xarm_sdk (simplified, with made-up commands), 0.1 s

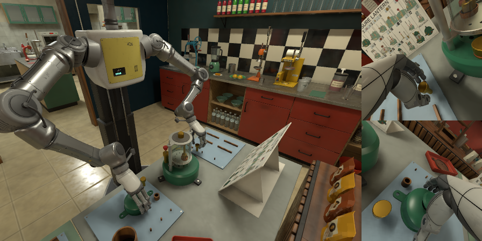R 502 -266 35, -5 0 -100, 100 0 -5, 104, tips 7 -25 126, 25 125 127, 6 126 127, -11 127 122. L 483 196 59, 0 0 -100, -100 0 0, 39, tips 14 -23 134, 26 -78 135, 7 -78 136, -11 -43 72. Base. Camera 980 -506 700, -59 65 -48, 74 67 0
right.set_servo_cartesian([501.8, -265.6, 35.0, -177.3, -0.3, 89.9])
right.set_gripper_position(850)
right.move_thumb(6.9, -25.0, 126.3)
right.move_index(24.8, 124.7, 126.5)
right.move_middle(6.2, 126.2, 126.6)
right.move_ring(-11.1, 127.4, 122.4)
left.set_servo_cartesian([482.8, 196.5, 59.1, 180.0, -0.1, -89.7])
left.set_gripper_position(316)
left.move_thumb(14.1, -23.2, 134.2)
left.move_index(25.8, -77.9, 135.2)
left.move_middle(6.9, -77.9, 135.6)
left.move_ring(-10.7, -43.5, 71.6)
base.move(0.0, 0.0, 0.0)

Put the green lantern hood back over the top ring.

right.set_servo_cartesian([501.6, -265.2, 32.4, -177.3, -0.3, 89.8])
right.move_thumb(6.9, -25.0, 125.3)
right.move_index(24.8, 126.7, 125.5)
right.move_middle(6.2, 127.2, 126.6)
right.move_ring(-11.2, 128.1, 121.9)
left.set_servo_cartesian([483.0, 196.4, 59.0, 180.0, -0.2, -89.7])
left.set_gripper_position(318)
left.move_thumb(13.9, -22.3, 134.5)
left.move_index(25.8, -77.2, 135.0)
left.move_middle(6.9, -77.8, 135.4)
left.move_ring(-10.7, -43.5, 71.2)
